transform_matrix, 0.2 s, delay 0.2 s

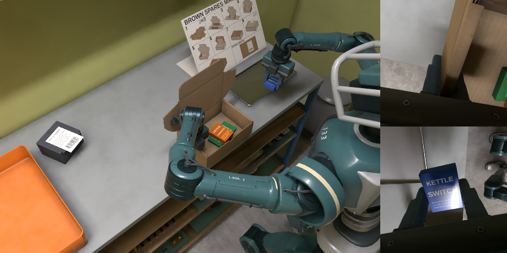R 458 -170 151, 2 2 -100, -98 -18 -2, 44. L 456 245 63, 0 -1 -100, 3 -100 1, 9. Base. Camera -76 727 1131, 46 -41 -79, -66 -76 1
right matrix: 0.179 -0.984 0.018 0.458 -0.984 -0.178 0.019 -0.170 -0.015 -0.021 -1.000 0.151; gripper: 0.044
left matrix: 1.000 0.028 0.003 0.456 0.029 -1.000 -0.008 0.245 0.002 0.008 -1.000 0.063; gripper: 0.009
base: 0.000 0.000 0.000

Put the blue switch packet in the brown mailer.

right matrix: 0.190 -0.982 0.010 0.446 -0.981 -0.190 0.027 -0.050 -0.025 -0.015 -1.000 0.164; gripper: 0.034
left matrix: 1.000 0.029 0.005 0.456 0.029 -0.999 -0.014 0.245 0.005 0.015 -1.000 0.064; gripper: 0.004
